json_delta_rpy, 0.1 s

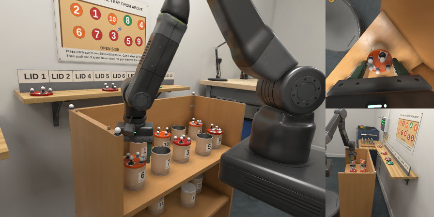R 403 234 92, 8 -7 -99, 68 73 0, 76. Base. Camera -37 589 390, 66 -72 -22, -73 -68 4

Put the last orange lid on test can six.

{"arm": {"grip": 0.80}}
